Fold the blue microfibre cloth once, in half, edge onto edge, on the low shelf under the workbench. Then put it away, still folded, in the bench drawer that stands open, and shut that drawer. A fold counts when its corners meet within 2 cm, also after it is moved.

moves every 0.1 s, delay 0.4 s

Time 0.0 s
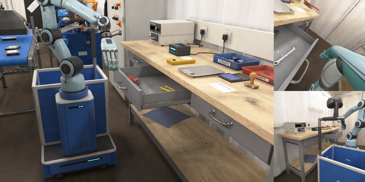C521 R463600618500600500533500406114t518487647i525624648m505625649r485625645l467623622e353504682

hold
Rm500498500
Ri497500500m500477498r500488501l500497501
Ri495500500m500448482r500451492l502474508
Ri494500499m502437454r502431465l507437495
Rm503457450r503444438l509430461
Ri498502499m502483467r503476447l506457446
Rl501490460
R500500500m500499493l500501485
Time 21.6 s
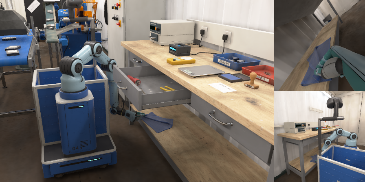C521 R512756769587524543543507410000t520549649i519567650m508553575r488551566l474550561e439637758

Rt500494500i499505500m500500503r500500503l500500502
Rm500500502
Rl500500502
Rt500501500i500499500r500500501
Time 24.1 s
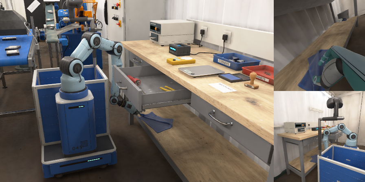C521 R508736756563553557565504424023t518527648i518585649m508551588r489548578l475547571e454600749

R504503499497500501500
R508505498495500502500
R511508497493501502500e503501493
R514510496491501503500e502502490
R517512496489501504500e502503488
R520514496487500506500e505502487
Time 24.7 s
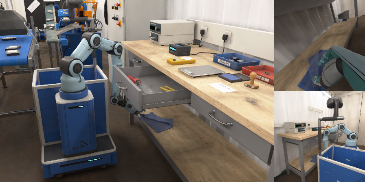C521 R509736756563553557565503424023t518527648i518585649m508551588r489548578l475547571e454600749

R522516496486500507500e505503486
R524516495485499508500e505503484
R526516495485499510500e505503482
R527516496485497511500e505503480
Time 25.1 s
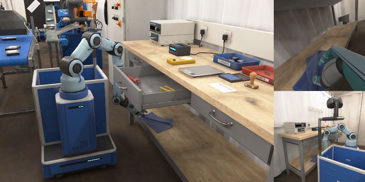C521 R514740754562561550565497424023t518527648i518585649m508551588r489548578l475547571e456601746

R527515497486496512500e505504479
R528513499487494513500e504504478
R528511501488493513500e504504478
R528508503489491513500e503504477
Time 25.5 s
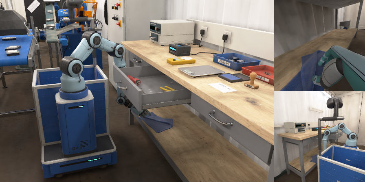C521 R521746752555574539566490426023t518527648i518585649m508551588r489548578l475547571e457602741

R528505504490489513500e502504477
R529501506492487512500e502504476
R528499507493486511500e501504477
R527495508495485510500e500504478
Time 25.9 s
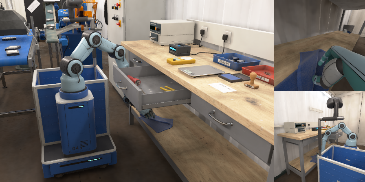C521 R531752751541586528572488432023t518527648i518585649m508551588r489548578l475547571e459604733

R527491508496484508500e499504478
R526488508497484506500e499504479
R526486509498484504500e498504481
R524484508499485503500e498504482
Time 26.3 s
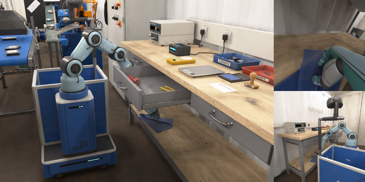C521 R540754753525594523582492444023t518527648i518585649m508551588r489548578l475547571e460606725

R522484507499486502500e497504483
R520484506500487500500e497503485
R517484505500488499500e497503488
R514487504500490499500e498502490
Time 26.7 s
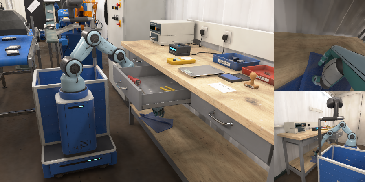C521 R548751756512597522592497460023t518527648i518585649m508551588r489548578l475547571e460607718

R511489503500493499500e498502492
R508492502500495499500e498502494
hold
hold
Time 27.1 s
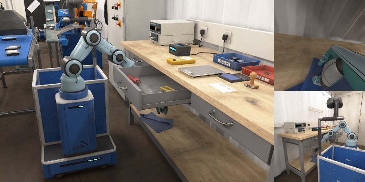C521 R555745759507597523597498476023t518527648i518585649m508551588r489548578l475547571e460608713

hold
hold
R507507500
R514515501t500501500i500499500
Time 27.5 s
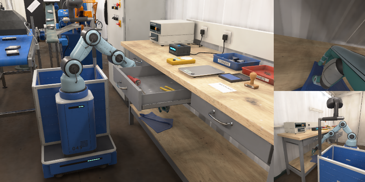C521 R558742760507597523598497483023t518527648i518585649m508551588r489548578l475547571e459609711

R524525500t501508499i501492499m500500498r500500498l500500499
R528530501t500502500i500498500m500501500r499500500l500500501
R526532500t500506499i500495499m500501500l500500499
R519531500t499497501i499502501m500500501r500500501l500500501
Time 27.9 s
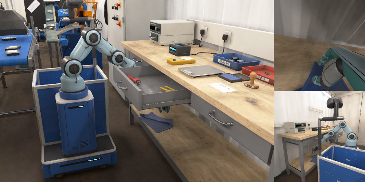C521 R559743760507597523599497483023t518527648i518585649m508551588r489548578l475547571e459609711

R511526500
R506520501
R502512501
hold
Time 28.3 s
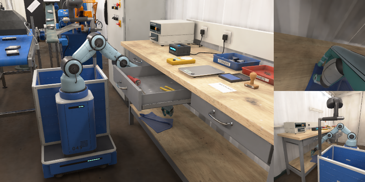C521 R568753760506597523599498483016t518533647i518580648m508552588r488548578l475547570e467619713

hold
hold
Rt500503500i500497500
Rt500507500i500493500
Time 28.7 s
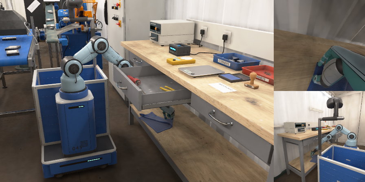C521 R570760760506597523599497483021t517529648i518582650m508551588r488548578l474547571e470627714

hold
Rt500506500i500493500
Rt500506500i501493500
R499503500t500506500i501493500
Rt500506499i501492499
Rt500507499i501493499
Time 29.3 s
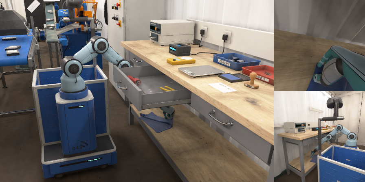C521 R571760761507597523599497483013t518533648i518577650m508551588r488548578l474547571e470627713

Ri501494500
Ri501495500
Rt499505500i501494499
Ri501493498
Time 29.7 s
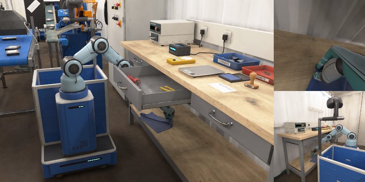C521 R571760761507597523599497483003t519539648i519569650m508551588r488548578l474547571e470627714

Rt499501499
Rt500510497i501490497l501500499
Rt501525491i504476490m500500497r500500497l501500497
Rt503538483i507464481m500500496r500500496
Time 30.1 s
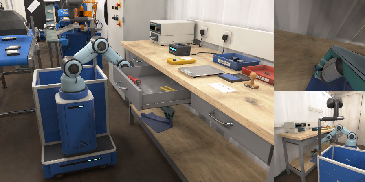C521 R571760761507597523599497483000t519542649i520564650m508551588r488548578l474547571e470627713

Rt504542480i508461478m500500496l501500497
Rm500500496r500500497l501501497
Ri508461478m500500496r500500497l501501497
R499503499i508460478m500500496r500500497l500500497
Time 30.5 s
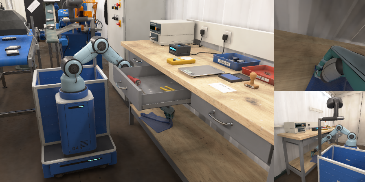C521 R571760761507597523599497483000t519543649i520562650m508552586r488548577l475547569e470627714

Rm500500496r500501497l500500497
Rm500500496r500501497
Rt504542479i508460477r500501497l500501498
Rm500501498r499501497l500501498
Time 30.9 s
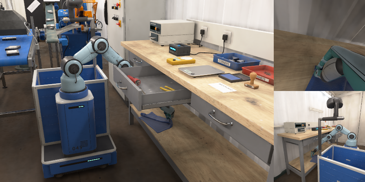C521 R571760761507597523599497483000t519544648i520562650m508552581r489548573l475548565e470627714

hold
Rm500502498r499502498l500501499
R498502499l500501499
R496500497503503498500r500502499
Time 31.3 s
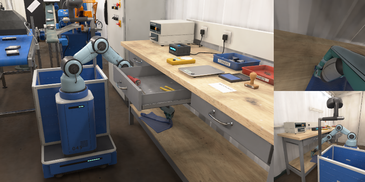C521 R571760761507597523599497483000t519543649i520562650m508552576r489549569l475548562e470627713

R494497494507507495500e477513489
R492494491511511492500e467518484
R492491490513514490500e467514485
R491489489513515489500e472507489
R490489490514515489500e478502493
